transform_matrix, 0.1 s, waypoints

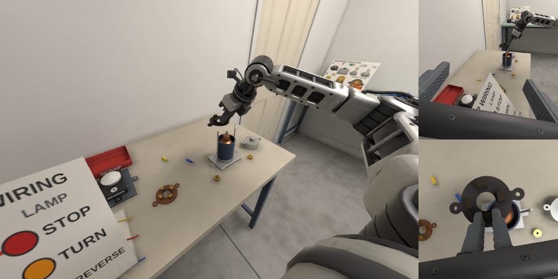R 503 -327 227, 50 10 -86, 20 -98 0, 13. L 332 314 444, 45 -87 -18, -87 -40 -29, 110. Base. Head -29 36. Camera 117 -43 476, 71 -39 -59, -49 -87 0
right matrix: 0.846 0.195 0.496 0.503 0.168 -0.981 0.100 -0.327 0.506 -0.001 -0.862 0.227; gripper: 0.013
left matrix: -0.178 -0.873 0.455 0.332 -0.288 -0.396 -0.872 0.314 0.941 -0.287 -0.181 0.444; gripper: 0.110
base: 0.000 0.000 0.000
head: -0.507 0.627

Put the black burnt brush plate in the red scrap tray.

right matrix: 0.841 0.195 0.505 0.504 0.167 -0.981 0.101 -0.325 0.515 -0.001 -0.857 0.228; gripper: 0.000
left matrix: -0.178 -0.872 0.455 0.330 -0.288 -0.396 -0.872 0.316 0.941 -0.287 -0.181 0.444
base: 0.000 0.000 0.192
head: -0.502 0.621
